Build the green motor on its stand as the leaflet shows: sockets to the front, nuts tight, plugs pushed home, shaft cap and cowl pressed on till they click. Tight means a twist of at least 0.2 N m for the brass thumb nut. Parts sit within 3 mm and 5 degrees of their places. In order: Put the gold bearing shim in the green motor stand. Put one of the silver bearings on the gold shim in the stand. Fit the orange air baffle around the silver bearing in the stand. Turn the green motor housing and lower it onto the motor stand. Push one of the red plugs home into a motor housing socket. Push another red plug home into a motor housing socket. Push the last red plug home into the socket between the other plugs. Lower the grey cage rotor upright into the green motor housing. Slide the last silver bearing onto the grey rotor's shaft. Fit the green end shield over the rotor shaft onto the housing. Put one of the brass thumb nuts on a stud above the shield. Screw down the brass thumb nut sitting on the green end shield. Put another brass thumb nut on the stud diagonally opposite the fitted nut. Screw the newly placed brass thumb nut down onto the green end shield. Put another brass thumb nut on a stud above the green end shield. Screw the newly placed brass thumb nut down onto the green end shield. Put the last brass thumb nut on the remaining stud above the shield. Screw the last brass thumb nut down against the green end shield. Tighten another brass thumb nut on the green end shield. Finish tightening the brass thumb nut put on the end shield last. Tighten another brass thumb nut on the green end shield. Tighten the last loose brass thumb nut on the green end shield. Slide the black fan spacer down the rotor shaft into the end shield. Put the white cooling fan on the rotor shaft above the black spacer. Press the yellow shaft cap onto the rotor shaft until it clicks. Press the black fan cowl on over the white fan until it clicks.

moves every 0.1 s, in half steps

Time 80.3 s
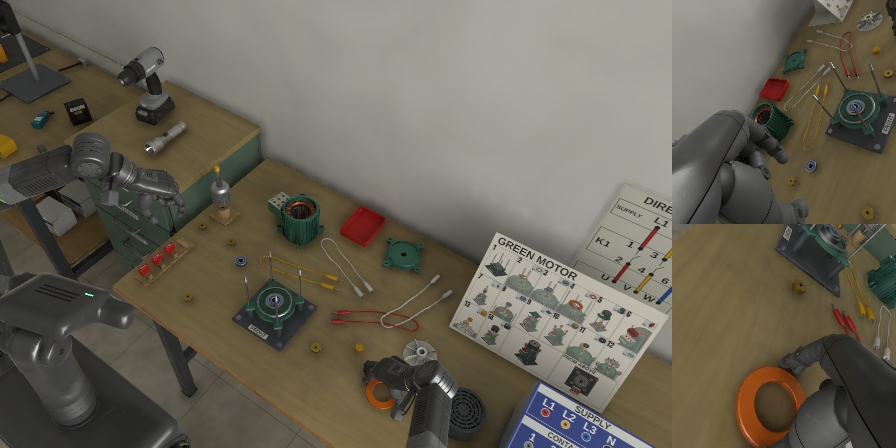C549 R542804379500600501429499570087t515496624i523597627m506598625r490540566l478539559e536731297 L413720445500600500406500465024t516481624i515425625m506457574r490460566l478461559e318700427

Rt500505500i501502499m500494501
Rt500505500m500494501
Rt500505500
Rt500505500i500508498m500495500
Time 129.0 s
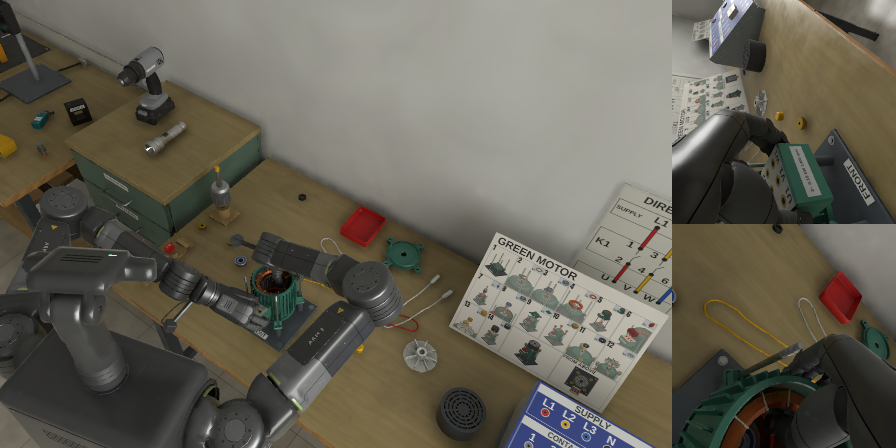C549 R478780444496599484542516589020t515529624i518566625m504565625r488558621l472562609e525698379 L460777415531584545417501556056t516491625i524420626m508419625r490457556l478458551e358718442

hold
R499488497
hold
Rt503541478r500497499 Lt506450484i497526494m498525491
R499498497t500521492i502487496m500494498r500498500 L499498497t503475496i498513498m499513497
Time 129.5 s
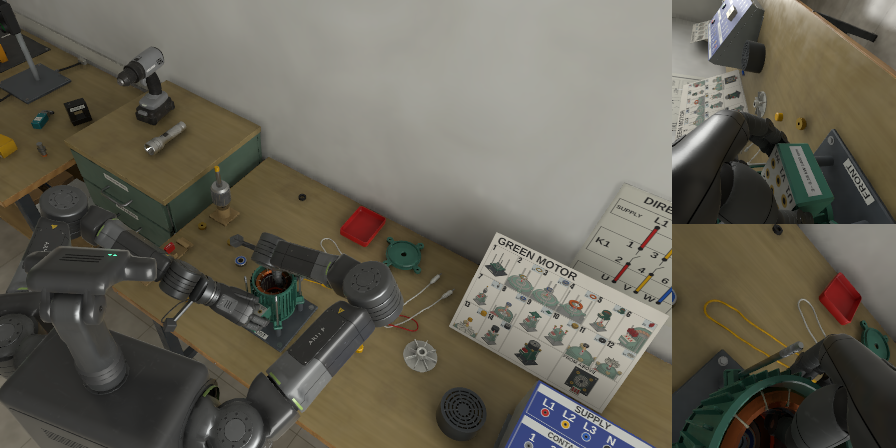C549 R478780444496599485541515590020t515530624i517566625m504565625r488558621l472562609e525698379 L460777415531584545418501557056t516491625i524420626m507419625r490457556l478458551e358717442

Rt500499500i500500501m500500501r501500500 Lt500501500i500500501m500501500
Ri500501500m500501500r500501500l500501500 Li500499500m500499500
Rt500499500i499502500m500502500r500502500l500502500 Lt501501500i500498500m500498500
Rt500499499i499502499m500502499r500502500l500503500 Lt501500500i500498500m500498500
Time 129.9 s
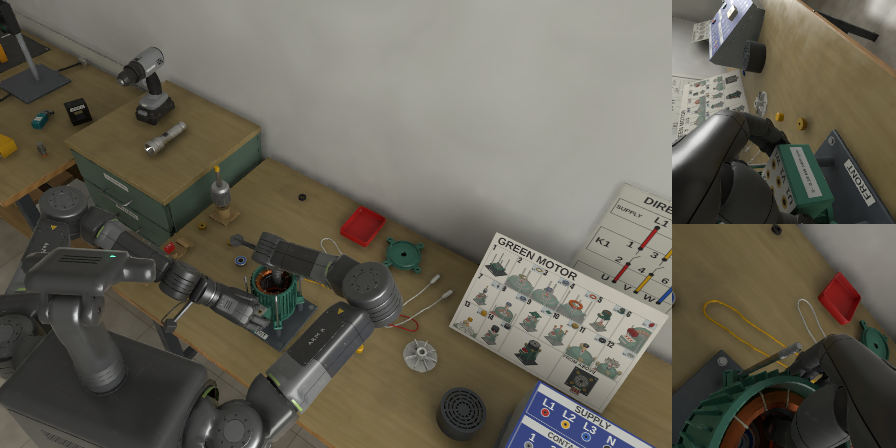C549 R478780444496599485542516590025t515527624i517568626m503566625r488560621l472563609e525698379 L460777415531584545417501556061t516494624i524418626m507418626r490457556l478458551e358717442

Rt500498499i499503499m500503499r500503500l500504500 Lt500502500i500497500m500497500
Rt500490500i501509500m500509500r500511500l500511500 Lt500507500i500492500m500492500r500501502l500501501
Rt500490501i502509500m501510500r500512500l500513500 Lt499509499i500487499m499487499r500502506l501502505
Rt500493501i504505500m501506500r500512500l500511500 Lt499507500i499488500m499488500r500502504l500502504
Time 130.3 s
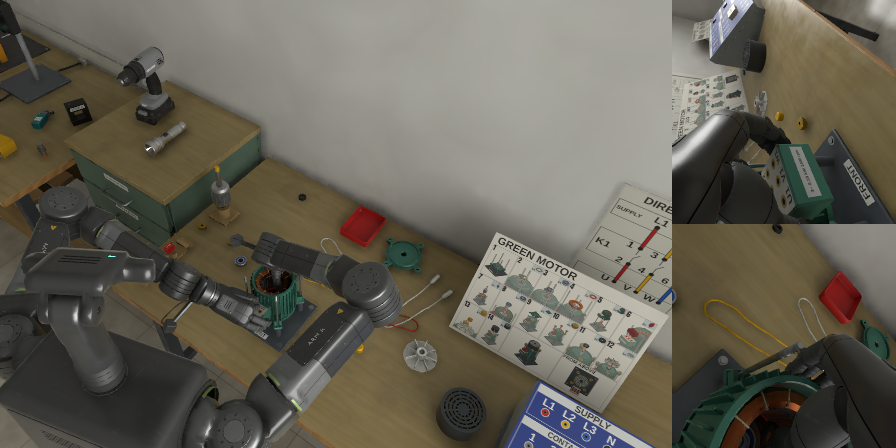C549 R478780444496599484542516589041t515519624i518576625m503574625r488569621l472573610e525699379 L460777415531584545417501556076t516500624i524409626m507409626r490458558l478459552e358718442

Ri503500500r500508500 Lt499503500i499494500m499494500r500502507l501502504
Li499500500m499500500l501502503
Lt500499500m500502500r500501505
Lt500499500m500501500r500500502l500500502
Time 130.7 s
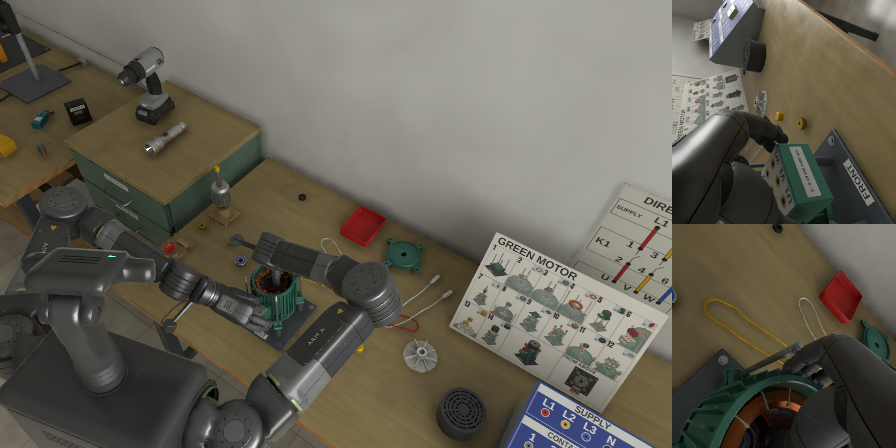C549 R478780444496599484542516589044t515517624i521576625m504576625r488577621l472579609e525699379 L460777415531584545417501556083t515503624i523405626m506405625r490460565l479462558e358718442

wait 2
Ll500499501
hold
R498496499498500499500
R497496501497500501500
hold
